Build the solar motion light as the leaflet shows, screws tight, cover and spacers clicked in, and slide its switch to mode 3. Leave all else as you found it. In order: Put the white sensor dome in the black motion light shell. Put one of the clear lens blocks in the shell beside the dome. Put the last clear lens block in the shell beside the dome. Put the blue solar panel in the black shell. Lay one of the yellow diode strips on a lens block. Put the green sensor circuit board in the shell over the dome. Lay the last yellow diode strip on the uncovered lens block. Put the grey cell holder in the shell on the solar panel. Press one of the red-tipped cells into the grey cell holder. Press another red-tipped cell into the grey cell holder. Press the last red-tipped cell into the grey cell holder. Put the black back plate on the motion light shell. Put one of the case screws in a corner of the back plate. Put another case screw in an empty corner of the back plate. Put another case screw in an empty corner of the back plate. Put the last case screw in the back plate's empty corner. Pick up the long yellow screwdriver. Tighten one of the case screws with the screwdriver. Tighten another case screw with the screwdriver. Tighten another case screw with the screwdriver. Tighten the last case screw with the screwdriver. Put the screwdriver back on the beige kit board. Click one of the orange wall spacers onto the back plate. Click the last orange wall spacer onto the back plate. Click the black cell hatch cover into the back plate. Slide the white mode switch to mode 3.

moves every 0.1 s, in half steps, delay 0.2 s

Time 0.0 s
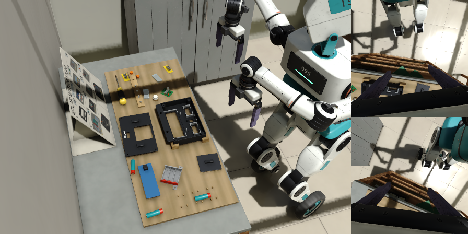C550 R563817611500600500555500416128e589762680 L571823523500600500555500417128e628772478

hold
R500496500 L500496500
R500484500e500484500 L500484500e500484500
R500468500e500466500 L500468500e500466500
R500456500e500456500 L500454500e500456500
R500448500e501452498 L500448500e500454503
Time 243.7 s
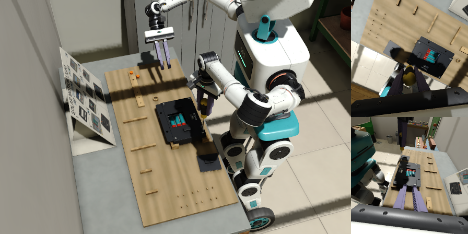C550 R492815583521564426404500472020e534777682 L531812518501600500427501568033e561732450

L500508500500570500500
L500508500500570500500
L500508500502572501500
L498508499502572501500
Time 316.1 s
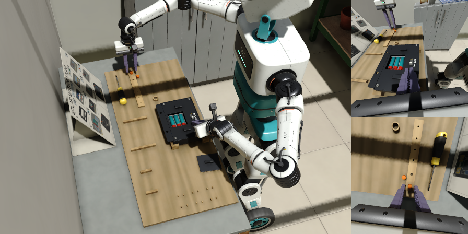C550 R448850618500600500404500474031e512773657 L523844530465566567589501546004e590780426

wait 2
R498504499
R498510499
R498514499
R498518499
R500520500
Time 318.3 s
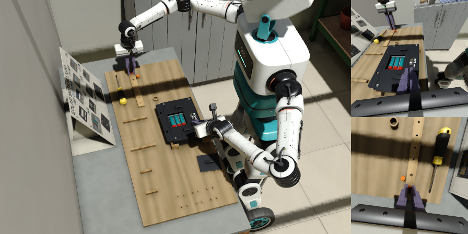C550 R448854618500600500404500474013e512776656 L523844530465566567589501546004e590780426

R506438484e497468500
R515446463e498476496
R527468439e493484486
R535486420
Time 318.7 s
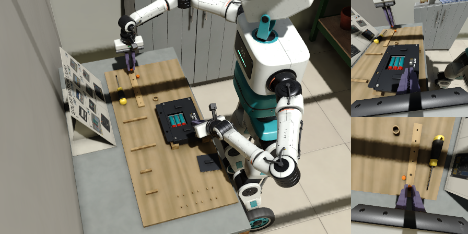C550 R448845616499600500404499474013e512771657 L523844530465566567589501546004e590780426

R541496409
R542500405
R543500403
R543502403
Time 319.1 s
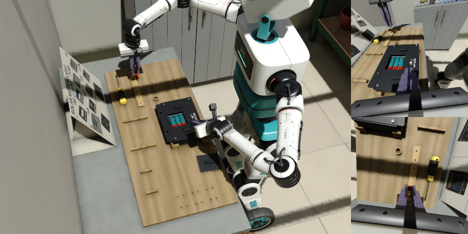C550 R456840600499600500404500474013e510768652 L523844530465566567589501546004e590780426

R543502403
R542500402
R542500402
R543500403
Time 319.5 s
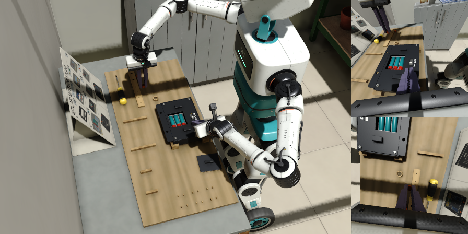C550 R466840578500600501404500474013e506768642 L523844530465566567589501546004e590780426

R542500405e491494433
R542500405e493496424
R540500404e496500419
R543502403e502500422
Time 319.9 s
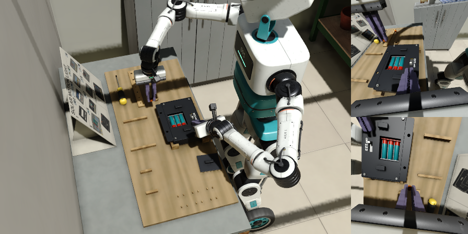C550 R476840557500600500404500474013e503768627 L523844530465566567589501546004e590780426

R542502405
R541502407 L503514497
R537504411
R530510432
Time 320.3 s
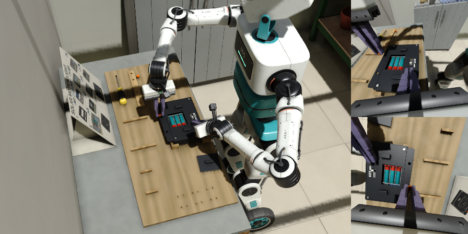C550 R486840536500600501404500474013e503768608 L523844530465566567589501546004e590780426

R521510452
R510508475498500499500
R502506491
hold
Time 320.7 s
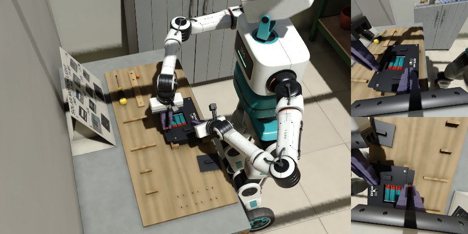C550 R493841520500600500404500474013e507769594 L523844530465566567589501546004e590780426

hold
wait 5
R498502499
R497504500502500501500
R499506502
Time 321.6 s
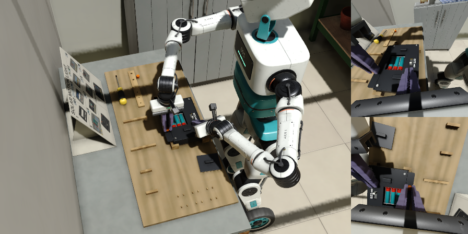C550 R493842519500600500404500474013e507770593 L523844530465566567589501546004e590780426

R499506502
R498508499
R498510499
R500510500
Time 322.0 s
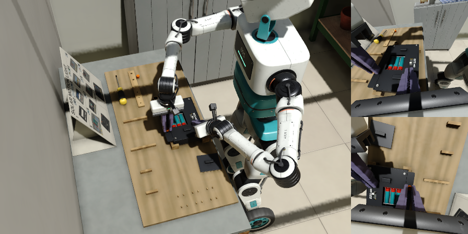C550 R493843519500600501404500474013e507770593 L523844530465566567589501546004e590780426

R500508500
R498506499
R498504499
hold
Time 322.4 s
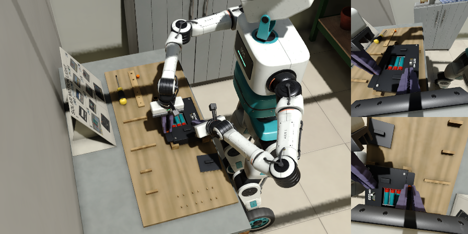C550 R493845519500600501404500474013e507771592 L523844530465566567589501546004e590780426

hold
R500504500
R500506500
R502514501
R504522501
R504530501
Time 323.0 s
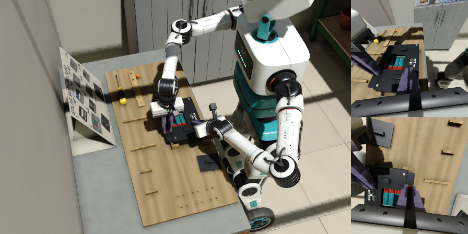C550 R493845519499600500404500474013e508771592 L523844530465566567589501546004e590780426

R506538502
R507538501
R507540501
R507540501503498497500
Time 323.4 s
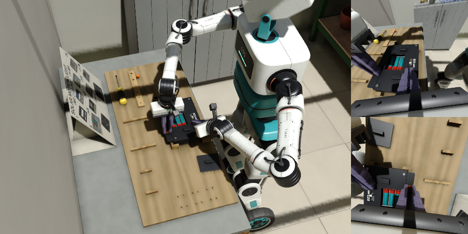C550 R493846519499600500403499474013e507771593 L523844530465566567589501546004e590780426

R506536502
R504524501
R503512500
R500504500
R500500500
R500498500
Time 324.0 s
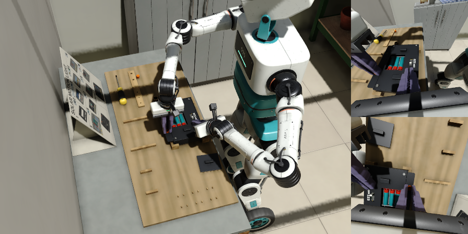C550 R493846519499600501404499473013e508771592 L523844530465565567589501546004e590780426

hold
hold
R500498500500500500510
hold
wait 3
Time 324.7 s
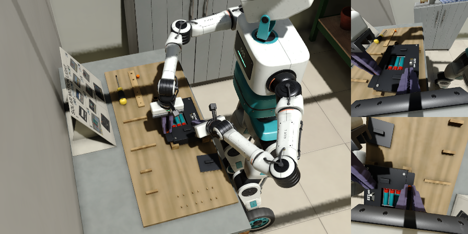C550 R493846519499600501404500473013e507771592 L523844530465566567589501546004e590780426

hold
R499500502
R497494503
R490484518
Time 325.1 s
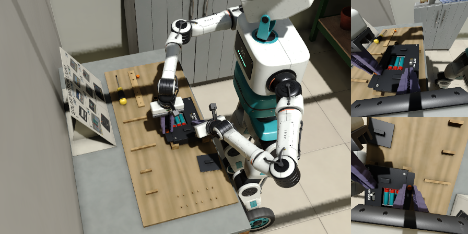C550 R493845519500600501404500473023e507771592 L523844530465566567589501546004e590780426

R483476543
R473476568
R464482587
R460492599
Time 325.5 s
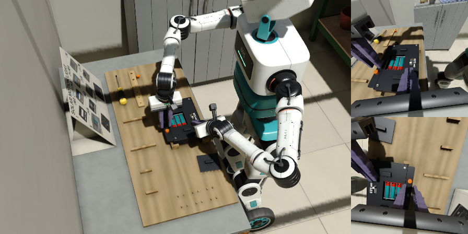C550 R491841526499600501404499473023e506769597 L523844530465566567589501546004e590780426

R460498602
R460500602501500498508
R459502603
R459502603
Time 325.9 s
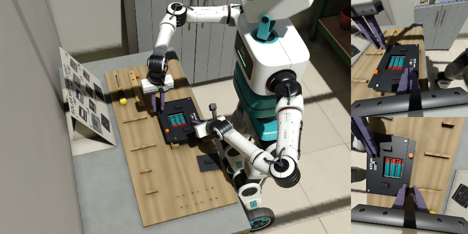C550 R483839545499600500404499473023e503767617 L523844530465566567589501546004e590780426

R460502602
R460500602
R459500601500500500500
R459502601
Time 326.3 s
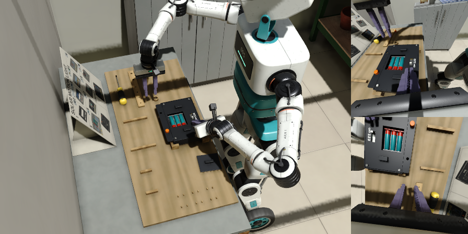C550 R473839571500600500404500473031e504768636 L523844530465566567589501546004e590780426

R460502602
R460508602e522500549
R460520599e523504545
R466534586e517508532
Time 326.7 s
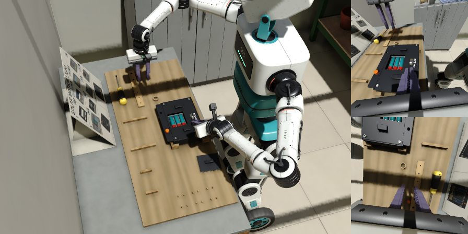C550 R464839594500600500404500473031e509768652 L523844530465566567589501546004e590780426

R474546566e511514522
R483544540e507518511
R490530518
R498516506
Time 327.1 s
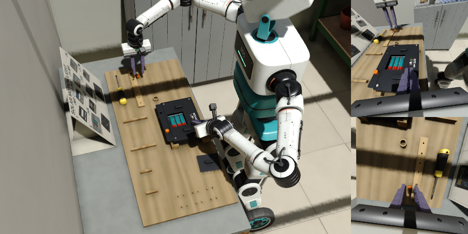C550 R457847611500600500404500473031e513770659 L523844530465566567589501546004e590780426

hold
hold
hold
hold
hold
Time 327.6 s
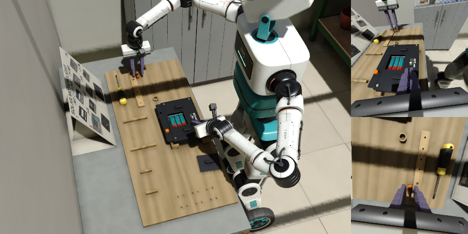C550 R457850612500600500404500473031e514772660 L523844530465566567589501546004e590780426

R498502499
hold
R497508500
R497514500
R498518499
R498518499
R500512500
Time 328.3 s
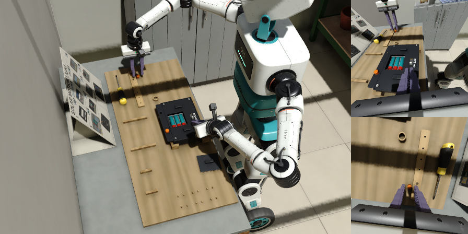C550 R456852612500600500404500473031e513773660 L523844530465566567589501546004e590780426

R500506500
hold
R498502499
R498502499500500500469
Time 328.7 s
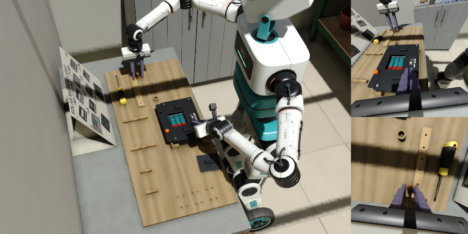C550 R456854612500600500404500473031e513774659 L523844530465566567589501546004e590780426

hold
hold
hold
hold
hold
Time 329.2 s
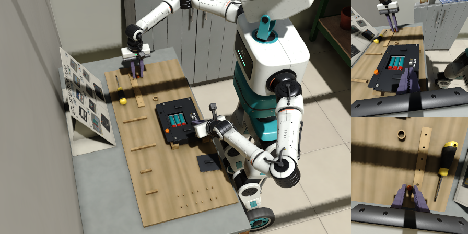C550 R456854612500600500404500473017e513774659 L523844530465566567589501546004e590780426

hold
hold
R500490500
R500476500
R502454494
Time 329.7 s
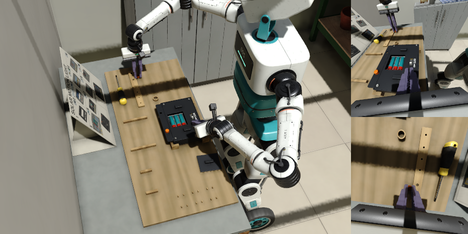C550 R456854612500600500404500473013e513774659 L523844530465566567589501546004e590780426

R506440487
R515446463
R525466438
R532484420
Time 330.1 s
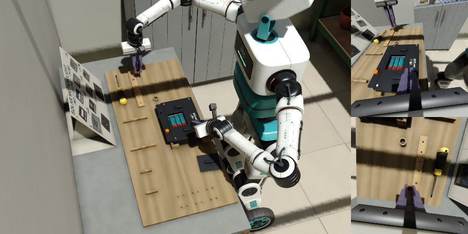C550 R457843610499600500404499473013e514770660 L523844530465566567589501546004e590780426

R539496408
R542500402
R542500402498500499500
R540500404e479490444
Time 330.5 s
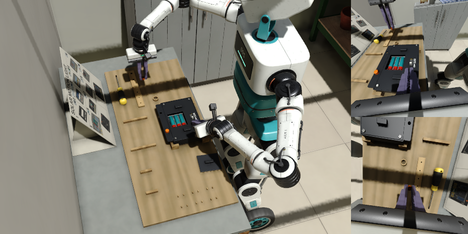C550 R465840592499600501404500473013e510768653 L523844530465566567589501546004e590780426

R540500404e480494439
R540498404e482498436
R542500405
R539502405
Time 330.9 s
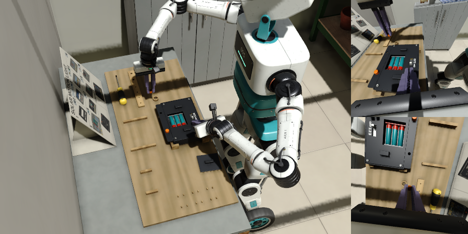C550 R475840570500600500404500473013e505767640 L523844530465566567589501546004e590780426

R537506411
R527510432
R518510453
R509508476
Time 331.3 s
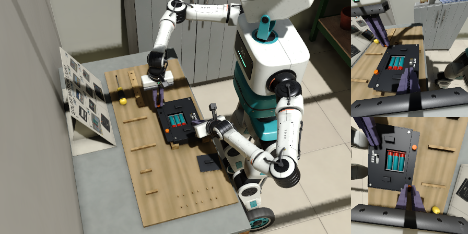C550 R484840550500600501404500473013e503768624 L523844530465566567589501546004e590780426

R502506491
hold
hold
hold
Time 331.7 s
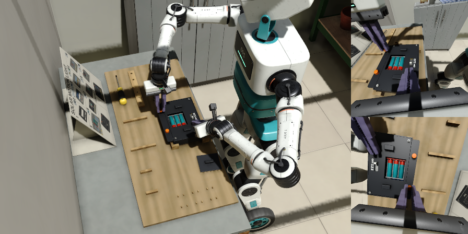C550 R486842546500600500404500473013e503769619 L523844530465566567589501546004e590780426

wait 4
R500502500
hold
R500506500
R498508499
R498508499
R500508500
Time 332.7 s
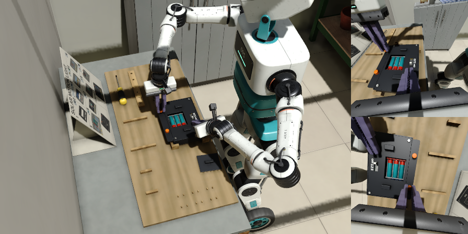C550 R486842546500600500404500473013e503769619 L523844530465566567589501546004e590780426

R500508500
R497508500
R498506499
R500504500
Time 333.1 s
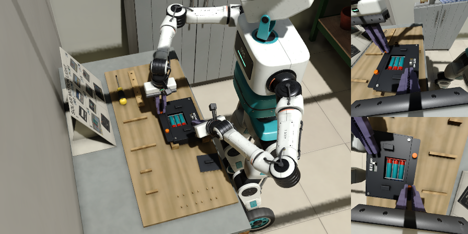C550 R486844546500600500404500473013e502770619 L523844530465566567589501546004e590780426

hold
hold
R500504500501500498500
R500506500
R502514501
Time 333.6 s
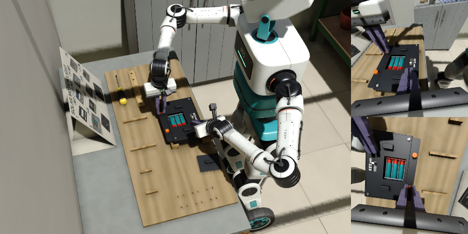C550 R486845546500600500404500473013e503770619 L523844530465566567589501546004e590780426

R503522500
R504530501
R506538502501498498500
R506540502
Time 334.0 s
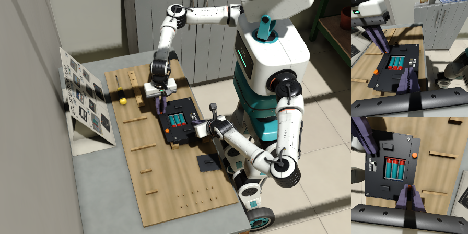C550 R486845546499600500404500473013e503770618 L523844530465566567589501546004e590780426

R507540501
hold
R507536501
R504524501
R503512500
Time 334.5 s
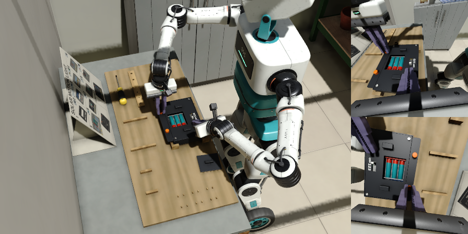C550 R486845546499600500404499473013e503771618 L523844530465566567589501546004e590780426

R501504498
R500500500
R498498499
hold
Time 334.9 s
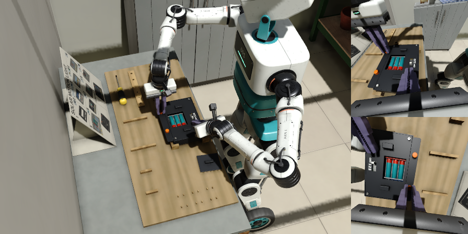C550 R486845546500600501404500473013e502771618 L523844530465565567589501546004e590780426

hold
R500498500500500500510
hold
hold
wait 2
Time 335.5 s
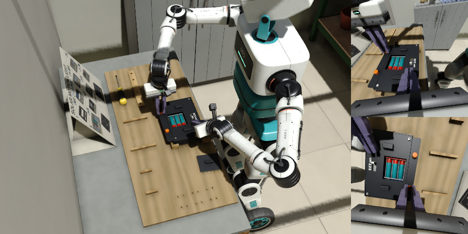C550 R486845546500600501404500473013e503770618 L523844530465566567589501546004e590780426

R498502499
R497500500
R499496504
R495486519
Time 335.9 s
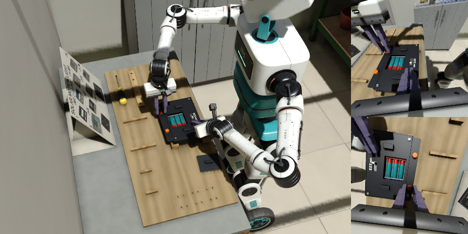C550 R486845546500600501404500473023e503770618 L523844530465566567589501546004e590780426

R488474542
R481468567
R474472588
R471478598
